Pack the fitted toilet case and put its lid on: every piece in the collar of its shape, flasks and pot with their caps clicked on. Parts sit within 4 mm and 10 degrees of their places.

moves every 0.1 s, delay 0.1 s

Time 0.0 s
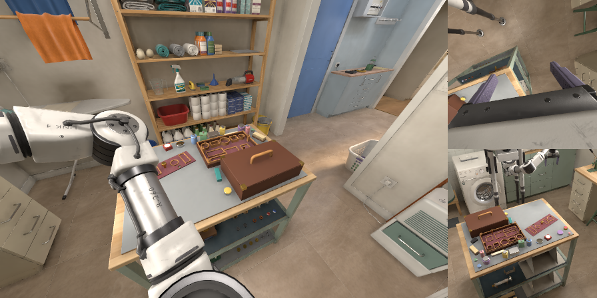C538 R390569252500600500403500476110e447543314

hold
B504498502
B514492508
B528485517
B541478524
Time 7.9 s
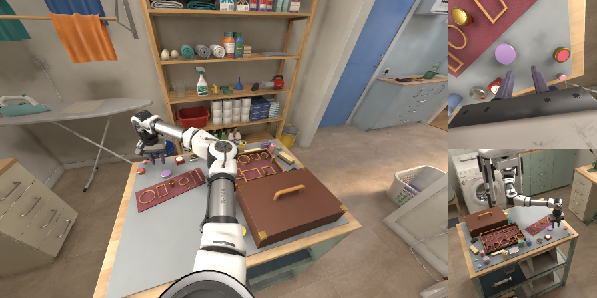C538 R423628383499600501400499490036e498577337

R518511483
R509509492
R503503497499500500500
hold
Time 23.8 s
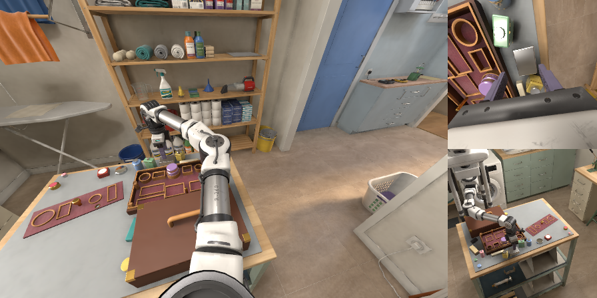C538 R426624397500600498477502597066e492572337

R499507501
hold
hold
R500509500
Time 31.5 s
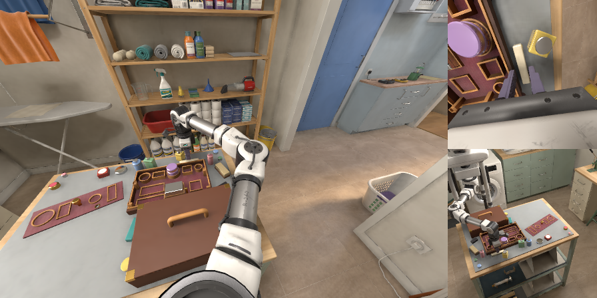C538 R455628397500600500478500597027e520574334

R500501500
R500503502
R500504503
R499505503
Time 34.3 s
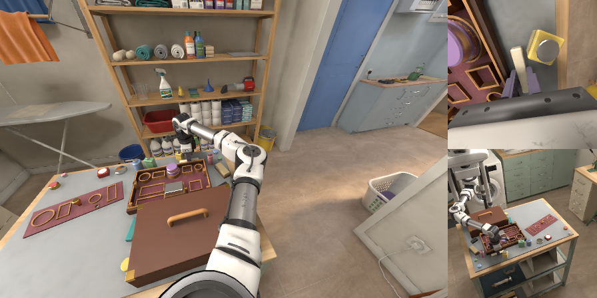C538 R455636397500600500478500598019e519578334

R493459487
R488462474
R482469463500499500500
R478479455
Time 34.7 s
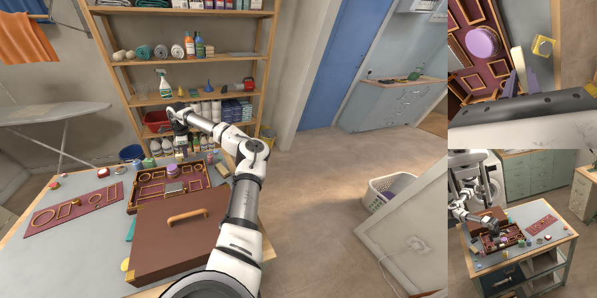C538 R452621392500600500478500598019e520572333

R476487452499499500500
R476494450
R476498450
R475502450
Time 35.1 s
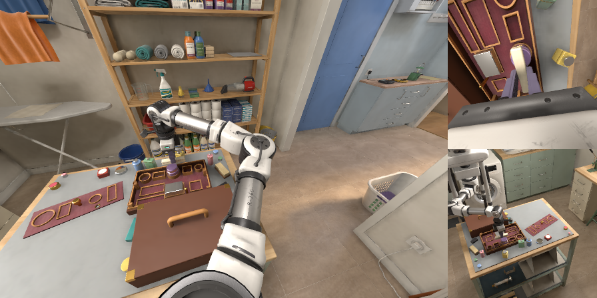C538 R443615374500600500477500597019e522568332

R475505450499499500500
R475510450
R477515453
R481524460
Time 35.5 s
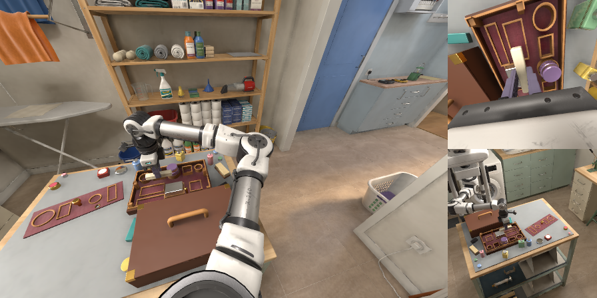C538 R433616354500600500476500597019e520567333

R485530469500499500500
R491530481
R495523491
R498513497
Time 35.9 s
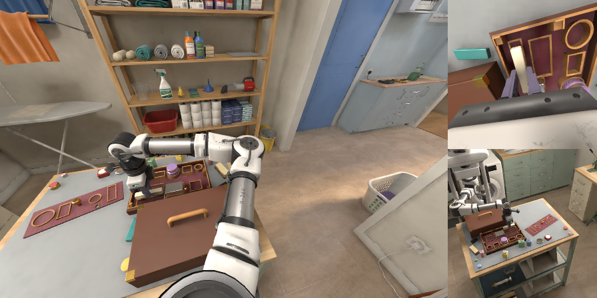C538 R426627341500600500475500597019e516571334

hold
hold
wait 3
R500502501
R500505501
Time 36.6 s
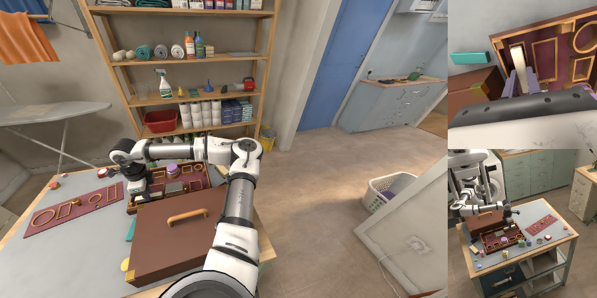C538 R425631340500600500475500597019e516573334

R500506500
R500506500
R500506500
R500506500
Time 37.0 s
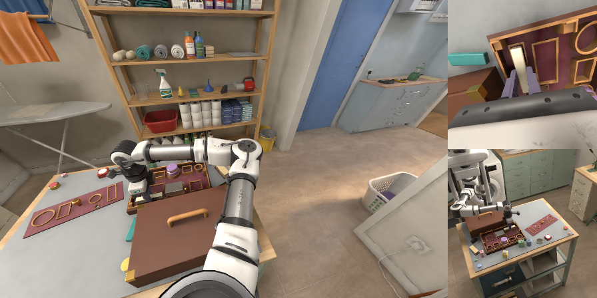C538 R425633340500600500475500597019e516574335

hold
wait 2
R500500500500500500510
R500500500500500500509
hold
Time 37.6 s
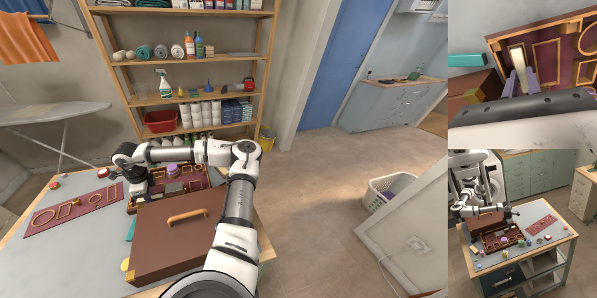C538 R425634340500600500475500597019e516575335

hold
hold
hold
R500495500
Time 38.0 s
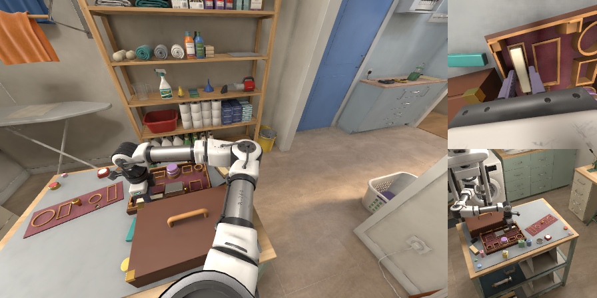C538 R425634340500600500475500597028e516575335

R500486500
R500473497500501500500e501489499
R501461492500502500500e501483498
R502458481500502500500e501479497
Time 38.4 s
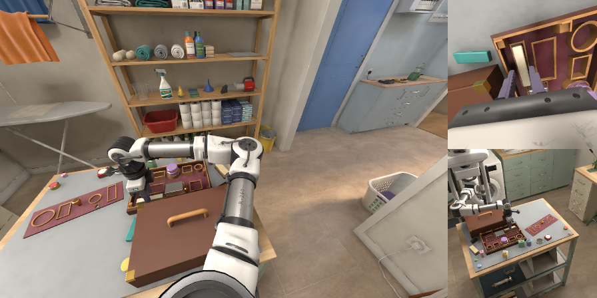C538 R425627339500600500476500597028e516572334

R502462468500503500500e500480497
R503471457499503500507
R503481451499503499500
R504490447500503499515
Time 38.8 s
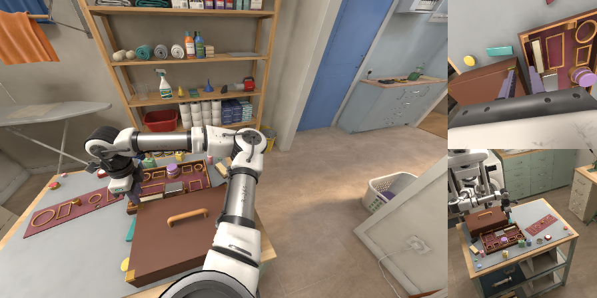C538 R426612326499600500480500598028e516564333

R503496445500503500500
R504499445499503500507
R504501445499503500500
R503507448499503500500
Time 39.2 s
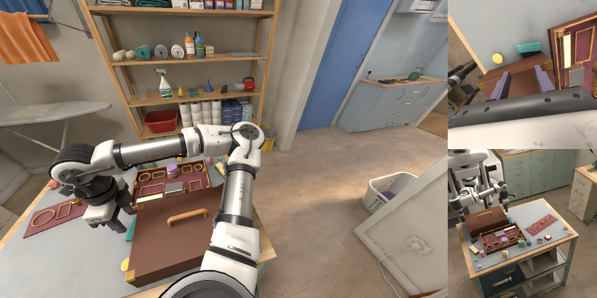C538 R427610304500600501484499599050e513559333

R502518455499503500500
R502530468499503500500
R501540482499503500500e487515505
R501540492e492519505
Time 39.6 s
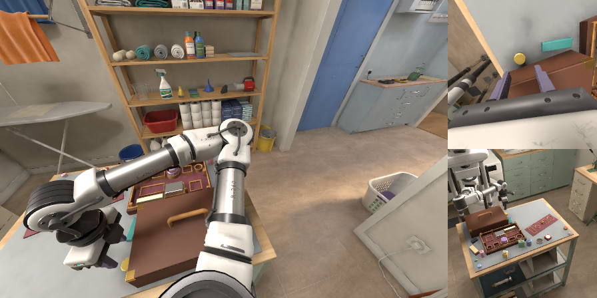C538 R428619287500600501488499599050e506557334

R500531497499502500500e495516504
R500519499
hold
R500502500
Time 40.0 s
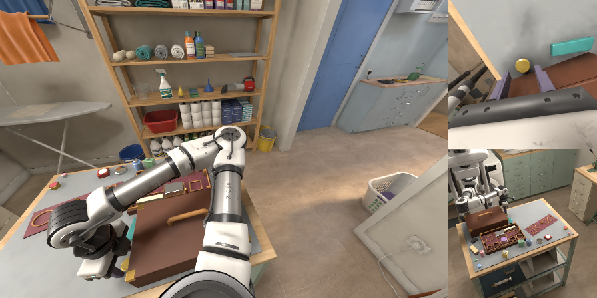C538 R428630286500600500491500600050e503563335

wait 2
R498508501
R497516501
R497520501
R499517501
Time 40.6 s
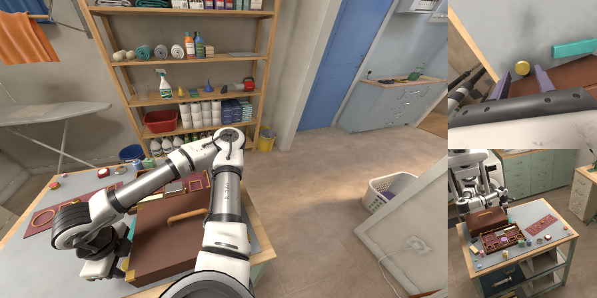C538 R427634286500600500491500600050e503565336

R500510500
hold
hold
R500500500500500500472
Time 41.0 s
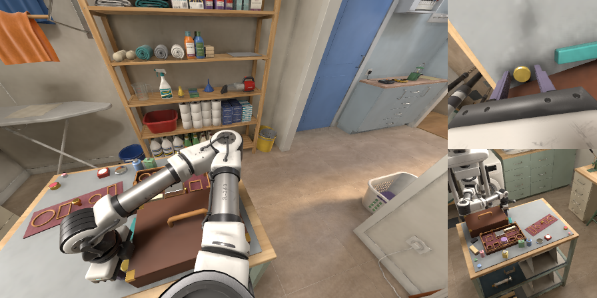C538 R427638287500600500491500600050e502567336

hold
hold
hold
hold
hold
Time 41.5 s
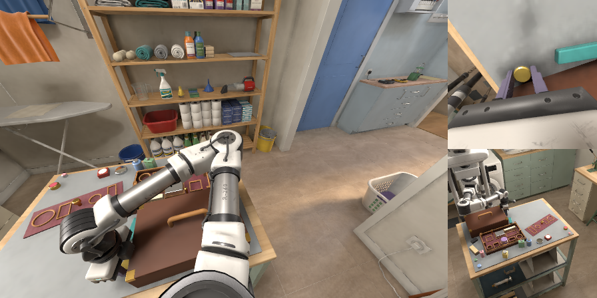C538 R427638287500600500491500600033e502567336

hold
hold
R500489500500502500500
R500475501500506500500
R500460503500511500500
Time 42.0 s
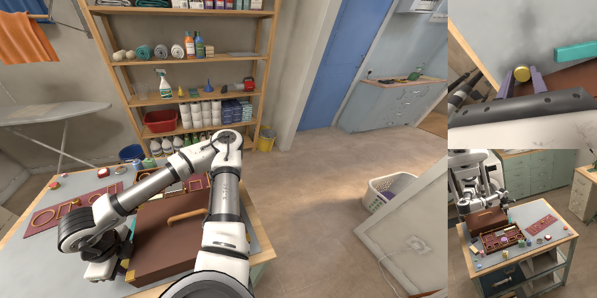C538 R427636287500600500493500600033e502567336

R501451507500515500500
R502448517500518499500
R503452528500519499500
R504468542500519500500e527490492
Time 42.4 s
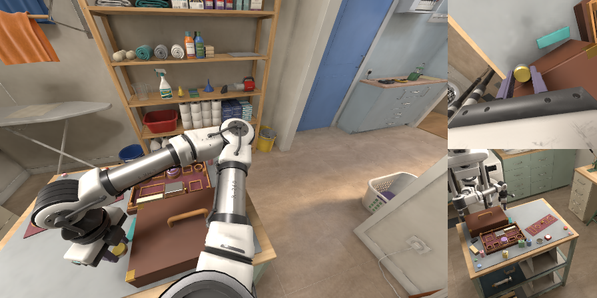C538 R428616291500600500514500599033e507557333

R505484552500519500500e528500494
R506496559500520500500e526505495
R507499561501520500500
R507500561501519500500
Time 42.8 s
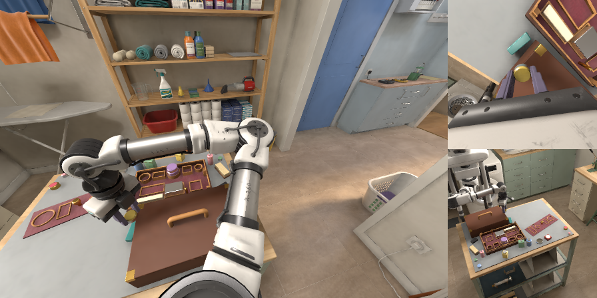C538 R430610312500600499541501591033e518555330

R507500560501519500500
R506501560500519500500
R506500560500519500500
R506500560501519500500
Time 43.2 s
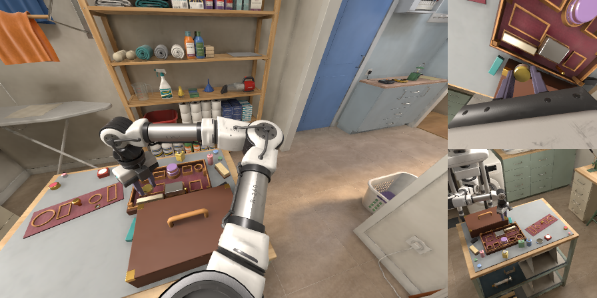C538 R433610337500600499563501577033e523556329

R506500561501519499500
R506501561501519500500
R506502560501519500500
R506503560501519500500
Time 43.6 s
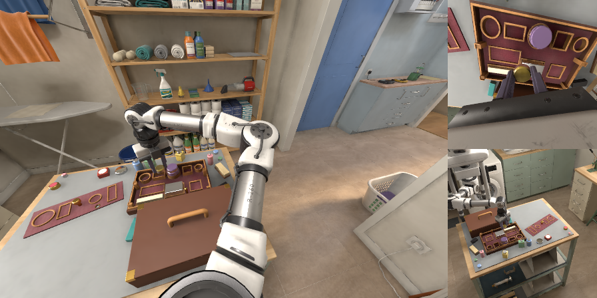C538 R437610361500600499582501558033e522557330

R506504560501519500500
R506506561501519500500
R506508560501519500500
R505511557500519500500
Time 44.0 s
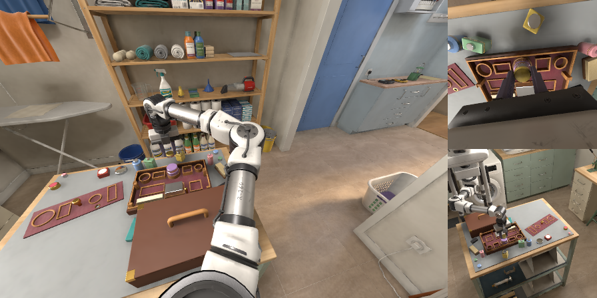C538 R440612385500600499594500534033e515559332

R504515552501517500500
R503518538501513500500
R501518523501509500500
R500511510501505500500
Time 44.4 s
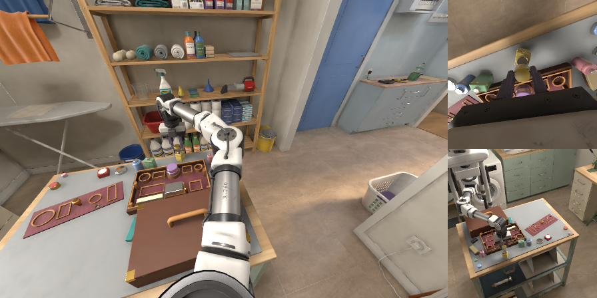C538 R442618403500600499599500512033e502564335

hold
hold
hold
R500502500
R500504500
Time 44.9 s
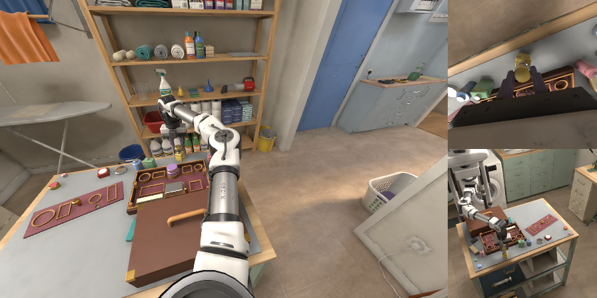C538 R442620405500600500600500510033e501565336

R500506500
R500506500
R500506500
R500506501
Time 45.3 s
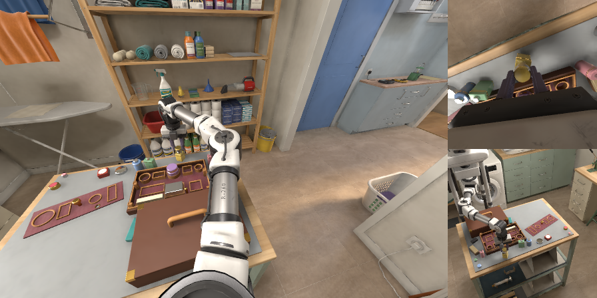C538 R442622405500600500600500510033e501566336

R500506501
R500506500
R500506500
R500506500
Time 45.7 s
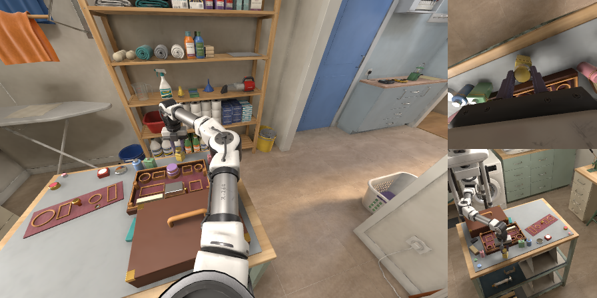C538 R442624405500600500600500510033e501568336

R500506500
R500506500
R500508500
R500510500
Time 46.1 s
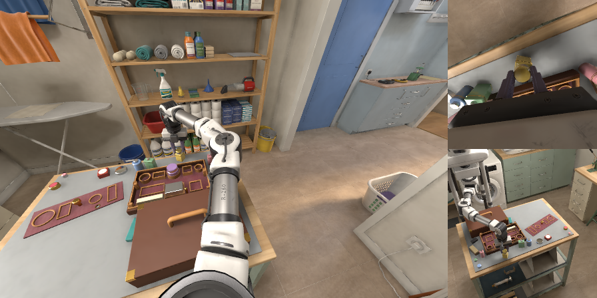C538 R442626405500600500600500510033e501568337

R500500501500500500500
R500500500
hold
hold
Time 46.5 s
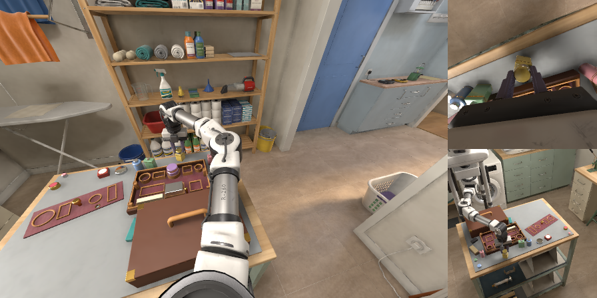C538 R442626405500600500600500510033e501568336

hold
hold
R500491500
R501480499499498500500
R503469495500492500500
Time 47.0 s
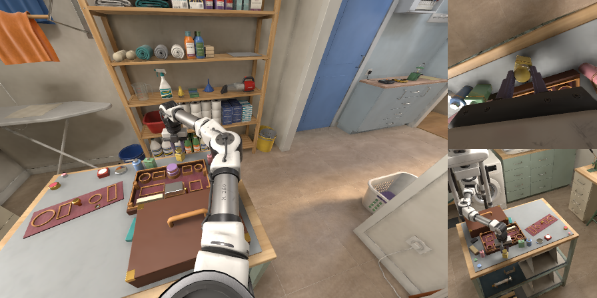C538 R442625405500600500600500510033e501568336

R506465488500486500500
R513469478500483499500
R518478468499482499500
R521489462499481500500
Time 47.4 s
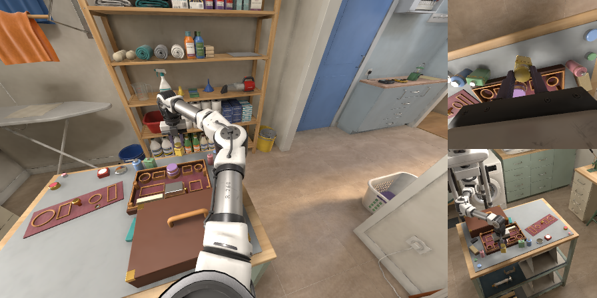C538 R445612400500600500597500526033e506561334

R522498461499481500500
R521507463499482500500
R518513467499484500500
R511516478499487500500
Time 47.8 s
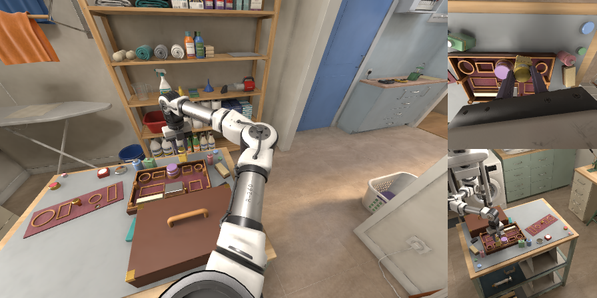C538 R453610385500600500587500550033e524558330

R505515489500491500500
R502510496
hold
hold
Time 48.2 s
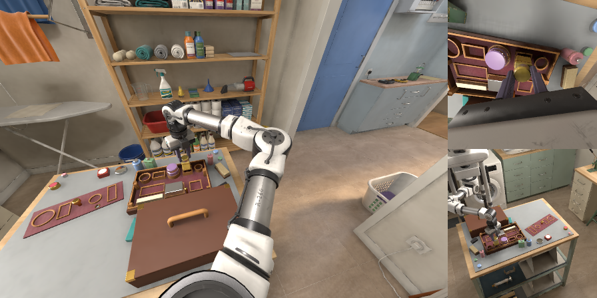C538 R456616379501600500579500561033e530561328

hold
hold
R499502501
R499504501
R499506501
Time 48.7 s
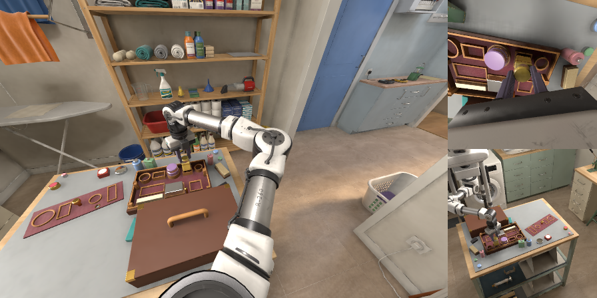C538 R456617379500600500579500561033e530561328

R499506501
R499506500
R500505500
R500505500
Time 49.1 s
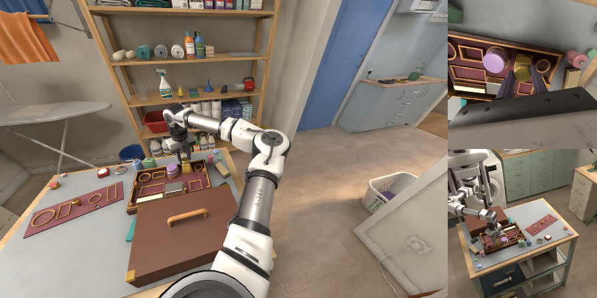C538 R456619379500600500579500561033e530562328

R501506500
R500506500
R500506500
R500505500
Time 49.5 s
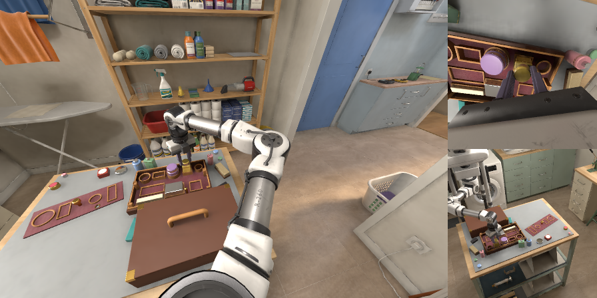C538 R456622380501600500579500561033e530563328

R500504500
hold
hold
R500500500500500500510
R500500500500500500509
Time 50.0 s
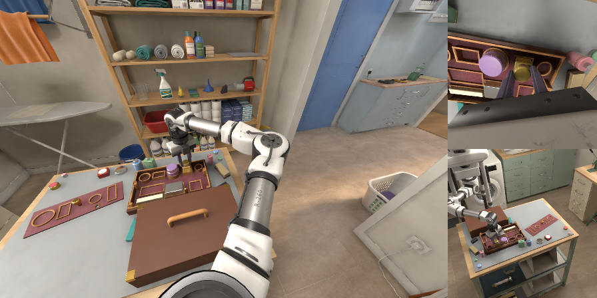C538 R456623380501600500579500561033e530564328

hold
hold
R500499500
R500490500
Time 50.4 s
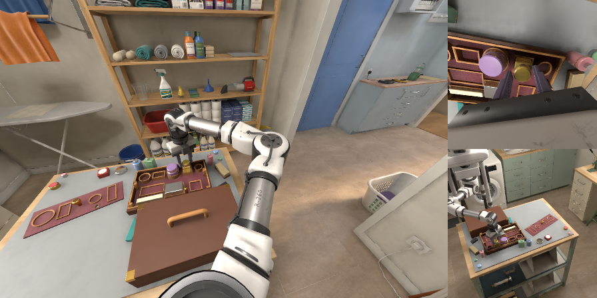C538 R456623380501600500579500561042e530564328

R502481502
R512478514
R524481528
R533488539500501500500
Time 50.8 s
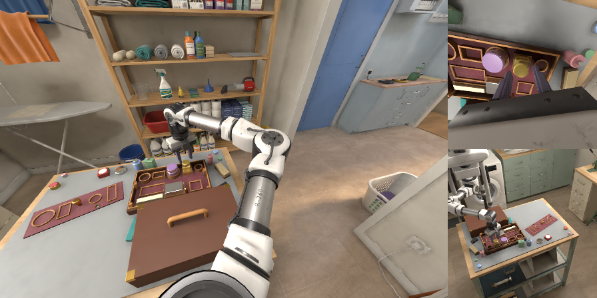C538 R458617382501600500579500561042e530562328

R536494543500501500503
R537499544500501500500
R536502544500501500500
R536508543
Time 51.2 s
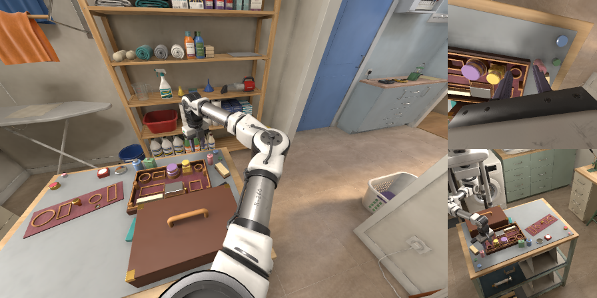C538 R472614398500600499580500560042e529562328

R535515541501501500500
R529526535501501500500
R523534528
R514534517501501499500
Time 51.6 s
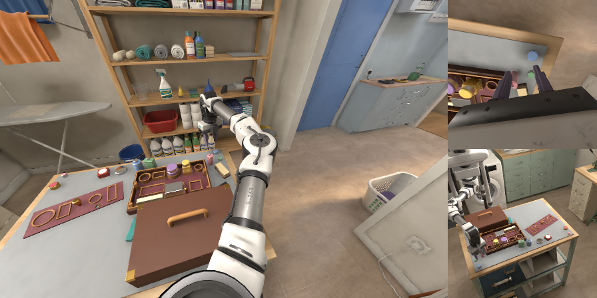C538 R486619414499600499581501559045e523567332

R506527508
R501516502
hold
hold
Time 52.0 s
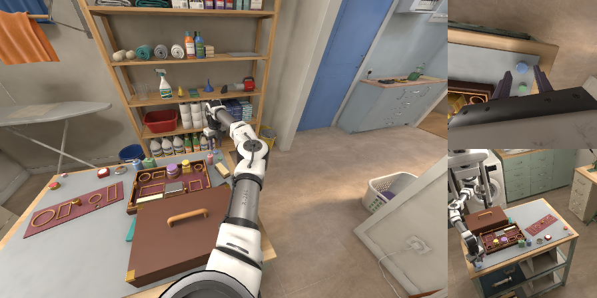C538 R490630418500600499581500558045e520573333

hold
R500509499
R501517497
R501521497
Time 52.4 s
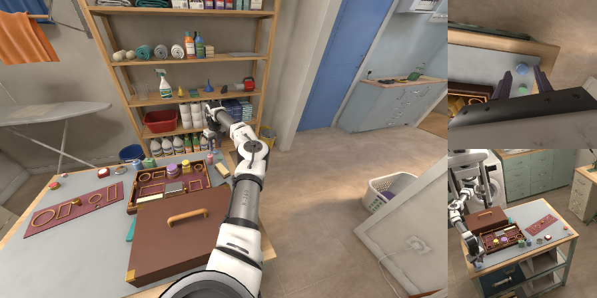C538 R490633418500600500581500558045e521573333

R501517499
R499511500
hold
hold
